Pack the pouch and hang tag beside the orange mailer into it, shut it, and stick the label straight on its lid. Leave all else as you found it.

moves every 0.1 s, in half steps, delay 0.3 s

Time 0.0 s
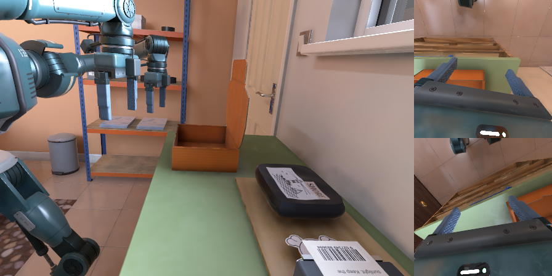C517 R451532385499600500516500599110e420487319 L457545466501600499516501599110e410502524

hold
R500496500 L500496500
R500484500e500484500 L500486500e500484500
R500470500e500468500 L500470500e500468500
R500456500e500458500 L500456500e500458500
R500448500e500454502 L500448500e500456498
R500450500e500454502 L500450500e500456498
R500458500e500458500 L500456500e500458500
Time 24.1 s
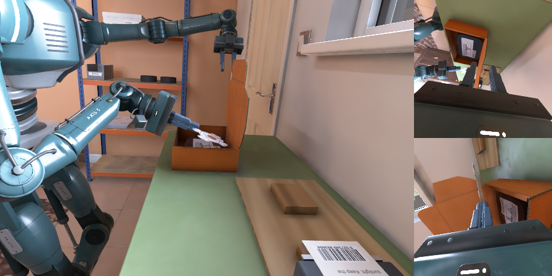C517 R497545414594535504465594498000e417554345 L521507487503587450600500506030e446474524

R503522568500500508500
R505528550500500508500
R506532530500498508500
R502530517499498506500
R501524506499500504500
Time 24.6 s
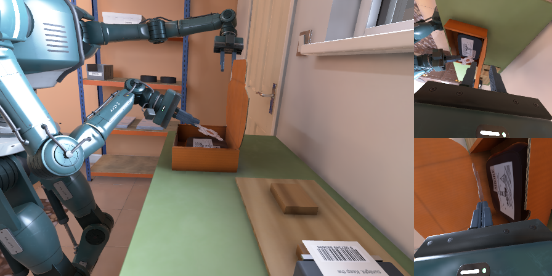C517 R497549437591541504459591498000e423555369 L521507487503587450600500506030e446474524

R500518502
R500508500500500502500
hold
hold
hold
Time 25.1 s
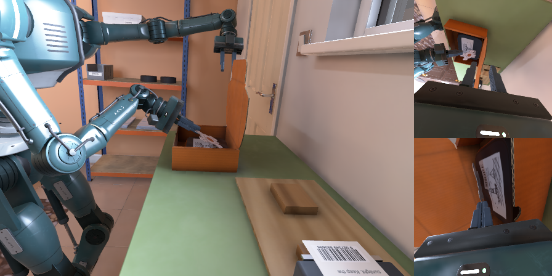C517 R498555441589545504455589498000e423555372 L521507487503587450600500506030e446474524

Re521492488
R500500500e551474474
Re569460466
Re572450469
Re571446475
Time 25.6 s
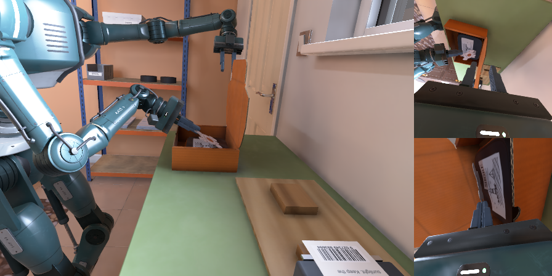C517 R497555441589545504455589498000e424554372 L520507487503587450600500506030e446475524

Re568440480
R500500500500498500500e565436486
Re561432491
Re556430498
Re552426505
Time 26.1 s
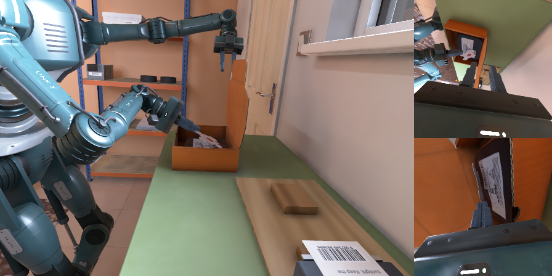C517 R497555441589545504455589498000e442541365 L521507487503587450600500506030e446474524

Re547424510
Re542422515
R502500502500500500500e537420520
Re531422527
R500500500500500502530e525426528
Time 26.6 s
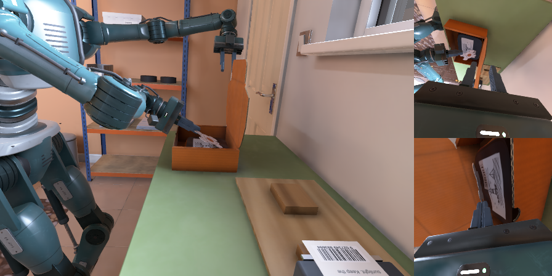C517 R497556440589545505455589498000e457523364 L521507487503587450600500506030e446475524

R500498500501500504500e513454513
R502496500500500508500
R502498498499500514500
R504500499498500520500
R506508499498500528500
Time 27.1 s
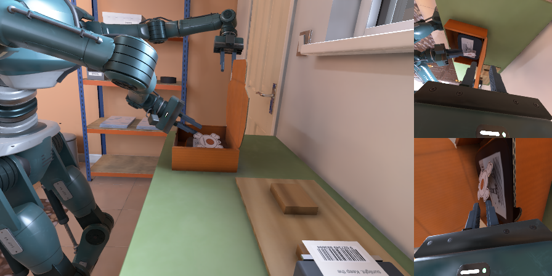C517 R498555441588547505453588498019e464504370 L521507487503587450600500506030e446474524

R508516500497500534500
R508520502498500538500
R504522501498500538500
R498520500498500536500
R492512498497500530500e502490498
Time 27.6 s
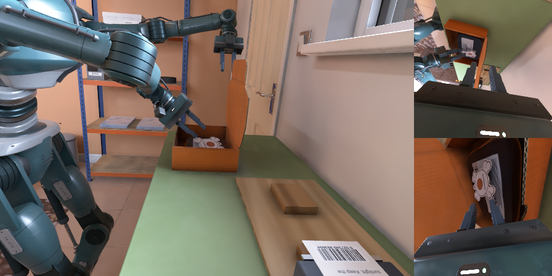C517 R499557441575566504434575497030e464503367 L521507487503587450600500506030e446474524

R484500499499500522500
R476482499499498514500
R472464496
R475446491502500500500
R484430480504500499500
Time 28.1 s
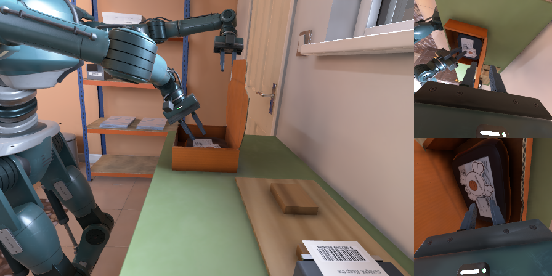C517 R497560441554584503416554496030e465501365 L521507487503587450600500506030e446475524

R493420466506500501500
R501414447510498508500
R510412435513496517500
R518410428514494521500e480456405
R524414427514494521500
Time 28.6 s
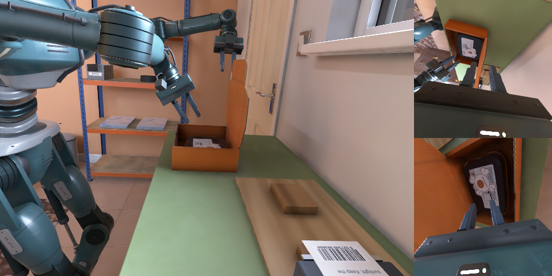C517 R492543435553585507415553497030e465494359 L521507487503587450600500506030e446474524

R533418432517494524500
R547422435518494529500
R561428438520494531500
R570434442519492533500
R573440446522492531500
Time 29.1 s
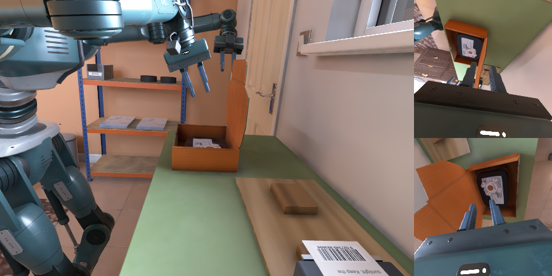C517 R498519417535591522407536499030e460485336 L520507487503587450600500506030e446475524

R573450455520494529500e512482527
R571464464517494526500e519472545
R565476475514494521500
R552488485509498514500
R534496493507500508500
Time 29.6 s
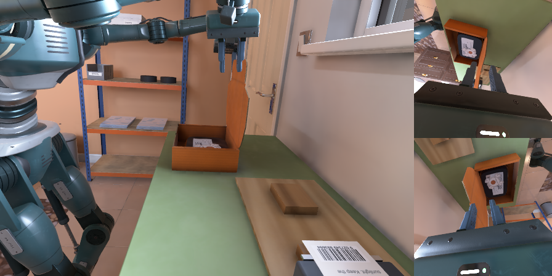C517 R517503402507591541400509497030e459481334 L521507486503587450600500506030e446475524

R517498496
R507500497500500500500
hold
hold
R499504512502500500500 L501506494
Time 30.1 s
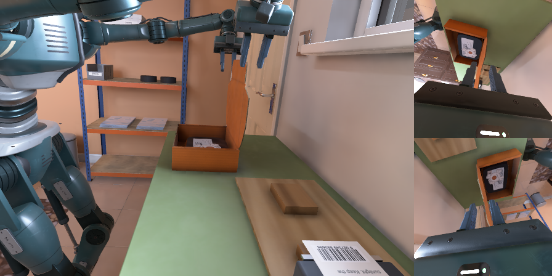C517 R527501399498588548400500495030e463477346 L521507487503587450600500506030e446475524

R499510524504500501500 L503514488
R499516543508500502500 L506526483
R499518553510500502500 L507532479498500500500
R498518557510500500500 L505538477
R496516556508500500500 L505538477
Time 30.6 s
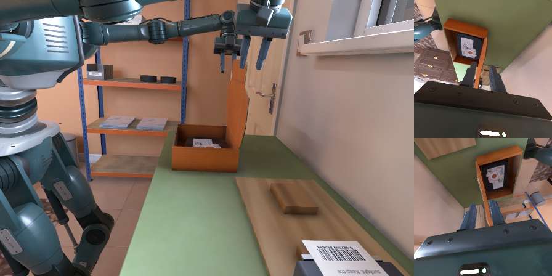C517 R527502403497587549400500495030e463478347 L521509485503587450600500506030e446475524

R496512554506500499500 L505536477500502500500
R497510551504500501500 L503534478e503508495
R498508536504502501500 L502532482
R498506526 L501528484
R499504512502500498500 L501524486
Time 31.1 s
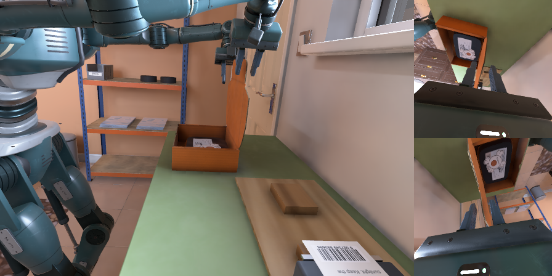C517 R526506417497583555400500494030e465482352 L522519479503586450600500505030e447480522

R499502504 L500516490
hold
hold
hold
R500500500500500500470 L500500500500500500470
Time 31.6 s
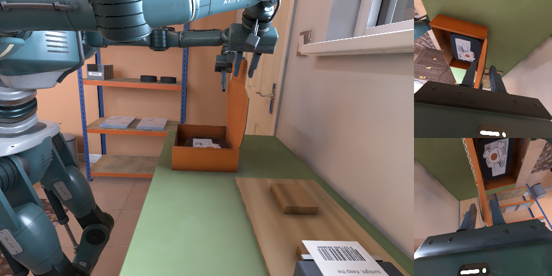C517 R526507422497582557400500495030e465483355 L523525475502586450600500505030e448482522

hold
hold
hold
hold
hold
R500500500501500496500e497494487
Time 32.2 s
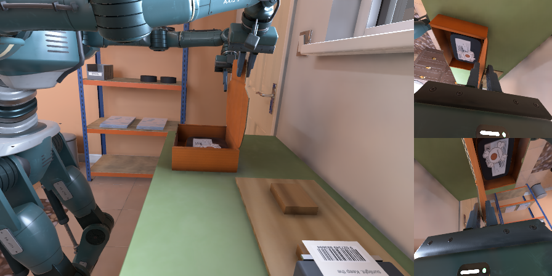C517 R526507422497582557400500495008e465483355 L522525475503586450600500505012e448482522

R498502500501500486500e496502471
R496502499503500470500
R492504498504500454500
R493506496504498444500
R493508496504498435500
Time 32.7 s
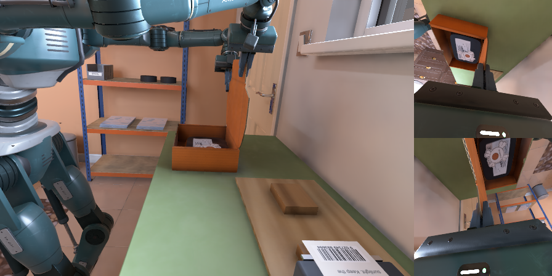C517 R526507422501582557400505495002e465483352 L523525475503586450600500505002e448482522

R493510496505498431500e462530420
R493512496505500429500e462530430
R493512496505500429500
R495514497505498431500
R496514499505498431500
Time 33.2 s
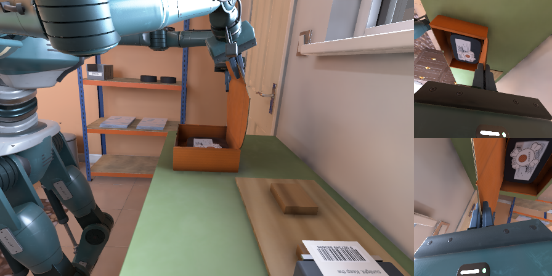C517 R523508422541570559415553496002e457490332 L523525476503586450600499505002e448482522

R496514499505500431500
R498512500505500431500
R498512500505500431500
R500510500505500431500
R500508502505500429500
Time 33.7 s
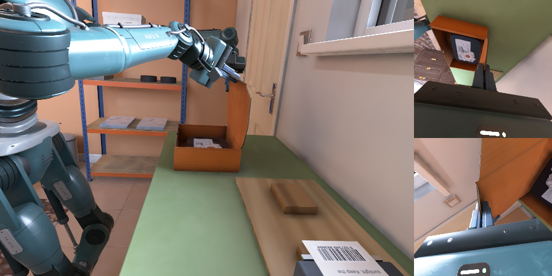C517 R521510422573530561463593498002e448505322 L523525476503587450600499505002e448482522

R502506502505500431500
R502506502504500437500
R502512500503502449500e403626663
R502514498504502462500e429580646
R502510498504502474500e462538600
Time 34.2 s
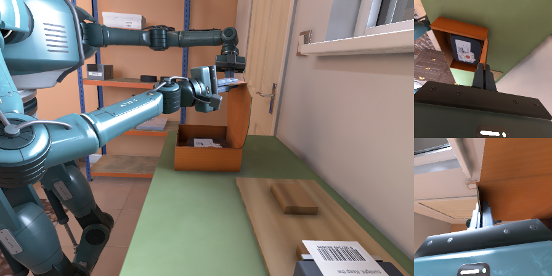C517 R521513422576480562524597501002e432539332 L523525476503587451600499505002e448482522

R502504500503502488500e485514550
hold
hold
R502502500
R502502500502502500528
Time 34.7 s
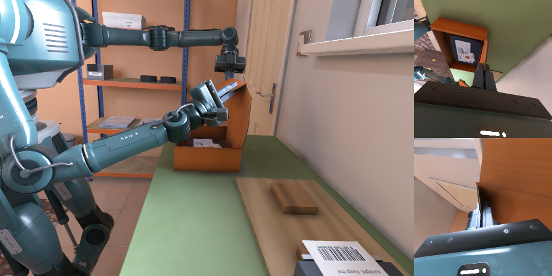C517 R521515421566457562552585503002e417557359 L523525475503587451600500505002e448482522

R502500500501502504500
R502498500499502512500
R498494500499502522500
R495492497499502531500
R492490490499500541500e570408360
R493492484498500549500
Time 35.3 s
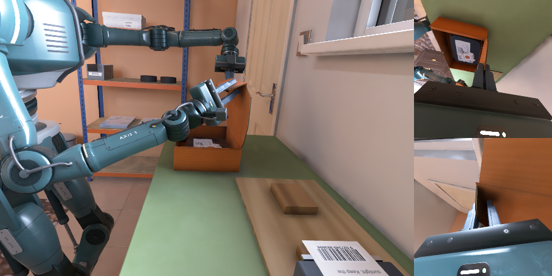C517 R521515422568460561549587503024e418557357 L523525476503587451600500506002e448482522

R493494476495500558500
R493492468495500562500
R494490462494500564500
R496490460495498562500
R498486463495498558500
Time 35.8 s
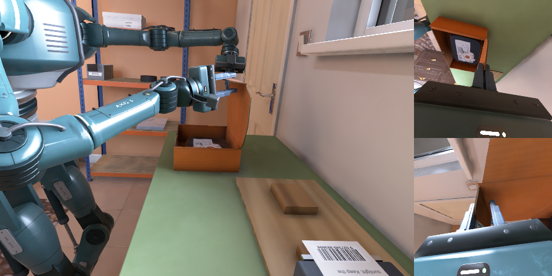C517 R519512419578489561512599502031e434532325 L523525475503587451600500505002e448482522

R502484464496500556500 L500500500498500500500
R503484466496500556500
R505482466497500559500e510436500
R510484465496500565500e521460517
R514490466494500572500
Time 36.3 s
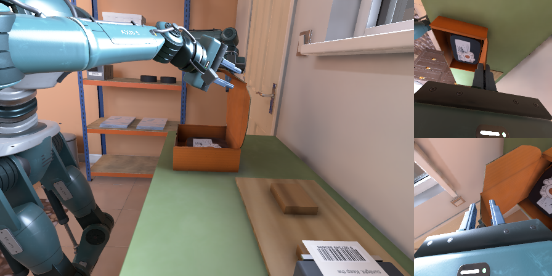C517 R519509409572534560459591498030e441498311 L523525475503587450600500505002e448482522

R517502471493500576500
R518512475492502576500
R521520480488502573500
R521524480487502567500
R516522485489504551500
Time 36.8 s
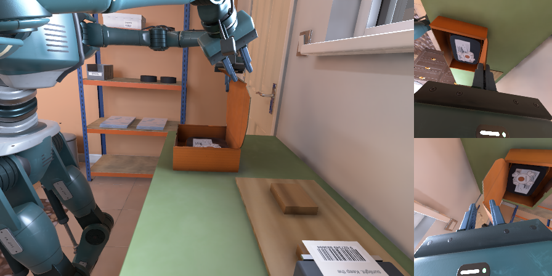C517 R522506399541571558415552496030e448486317 L522525475503587450600500505002e448482522

R511514488493504533500
R506506493494502517500
R503504497
hold
hold
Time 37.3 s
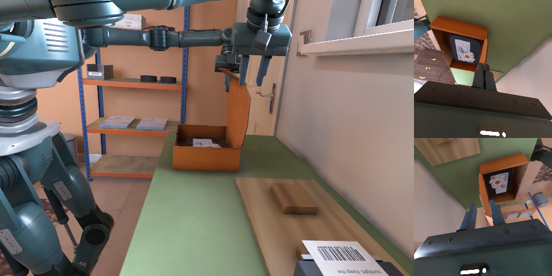C517 R527511395500586551400503495030e460481338 L523525476503587450600500505002e448482522

hold
hold
R502506502
R503512507
R504520511
R503526513
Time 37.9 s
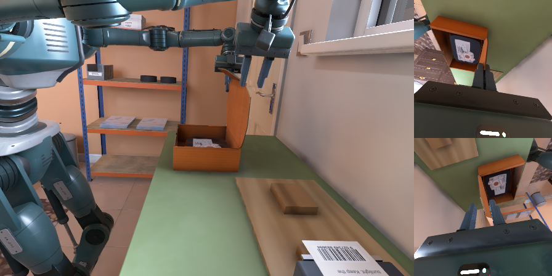C517 R527511395498587550400500495030e461481340 L523525475503587450600500505002e448482522

R502532517500498500500
R500532518
R500530518
R499528516
R499522512e500504500
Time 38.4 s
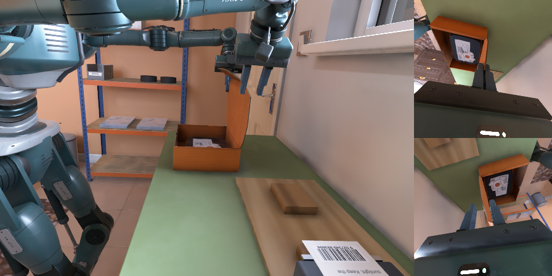C517 R528517397497587550400500495030e462483341 L523525475503587450600500505002e448482522

R500514508
R501504504
R500502502
hold
hold
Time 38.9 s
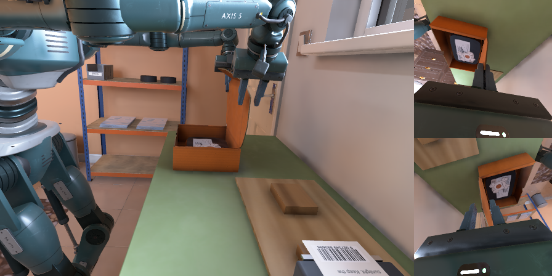C517 R528523401497587550400500495030e462486343 L523525475503587450600500505002e448482522

R500500500500500498470
hold
hold
hold
hold
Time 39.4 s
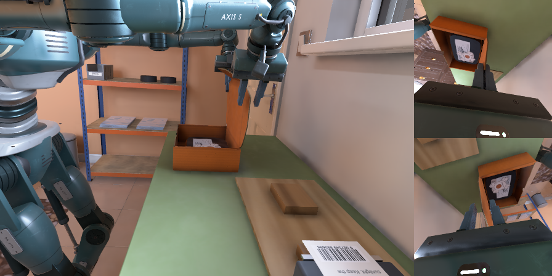C517 R528524401498587550400500495029e462486342 L523525475503587450600500505002e448482522

hold
R500500500500502500500 L500500500498498500500
R496500501500510500500 L496500499498490500500
R492500500500520498500 L490500498498480498500
R485500501501532496500 L484502497499468496500
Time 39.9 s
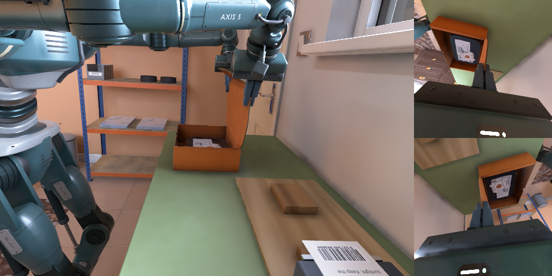C517 R528524401498587550400501494003e462486342 L523525475503587450600500505002e448482522

R479502502501544494500 L480502496497458493500
R477502503504552493500 L477504493497450493500
R474504505504556493500 L475504491495444493500e452482549
R476502507505558495500e476488458 L475504491495442493500e458482540
R477502509505558495500e481482475 L478504489495444493500e465484531
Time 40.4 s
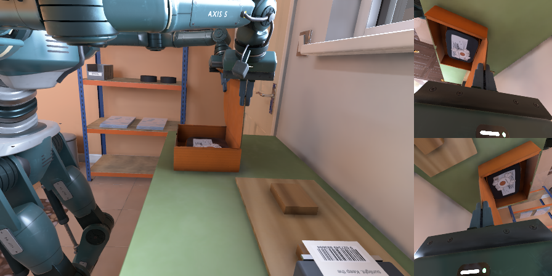C517 R525524401512586550402504517002e458487332 L520525475517586452596497527002e441482531

R479502512505558495500e491484486 L480504487493444492500
R479504512506558493500e497490495 L481504486493442492500
R481504512508556493500 L481504484493442492500
R482504515508556493500 L483506482493444492500
R482502515510556494500 L485506482492444492500
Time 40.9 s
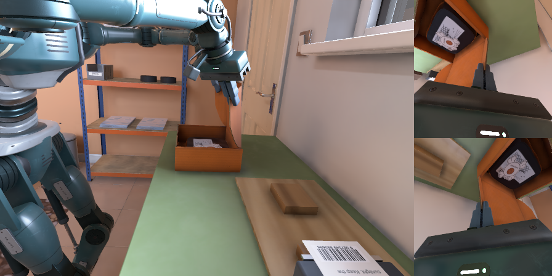C517 R519524403541582540423508563002e451485322 L514525473544582465570493571002e431478541

R482504517510556492500 L485506482492444490500
R484506517512554490500 L485508482492446490500
R482508517513552487500 L485510482491448486500
R478512516513546480500e522516542 L481514484490454479500e531514470
R473516512512538472500 L475520484492462472500
